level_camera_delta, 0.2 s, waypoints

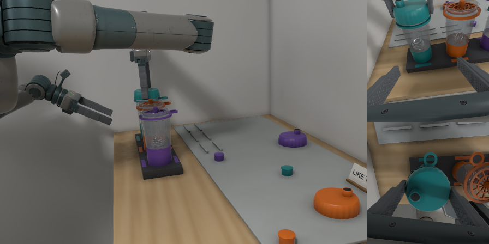R -154 227 1286, 1 100 -1, 0 -1 -100, 93. L -296 295 1235, 85 50 16, 18 0 -98, 128. Base. Camera 427, -2 26 96, 100 7 0

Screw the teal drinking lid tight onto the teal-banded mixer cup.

R500502501501560500490 L500500500500500500500 B500500500
